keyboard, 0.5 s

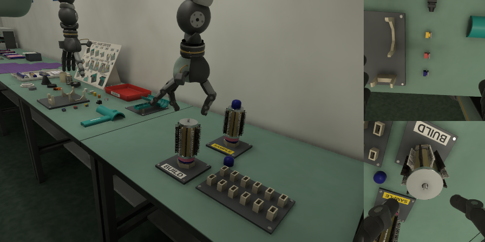R 32 213 624, 3 98 17, -96 -2 27, 60, tips 0 -40 145, 23 102 129, 0 38 146, -23 102 129. L -489 221 1117, 0 100 0, 71 0 -70, 126, tips 0 76 145, 23 -74 147, 0 -74 147, -23 -74 147. Base. Camera 404, 2 38 93, 100 -4 0

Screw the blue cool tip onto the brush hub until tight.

R> d104 f17 w14 k5 e14 j1 x13 thumb 0 4 -1 index 0 -1 1 middle 0 -6 -1 ring 0 0 1
